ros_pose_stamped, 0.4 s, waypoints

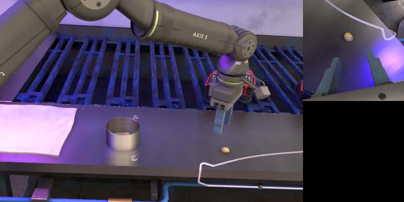R 377 -628 84, 0 0 -100, -85 53 0, 46. Camera -417 -396 567, 88 -5 -47, -2 -100 6
pose: {position: {x: 0.3772, y: -0.6278, z: 0.0842}, orientation: {x: -0.485, y: 0.875, z: 0.002, w: 0.000}}
gripper: {position: 0.0464}

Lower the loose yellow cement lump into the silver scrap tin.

pose: {position: {x: 0.3721, y: -0.6481, z: 0.0543}, orientation: {x: -0.529, y: 0.849, z: 0.001, w: 0.001}}
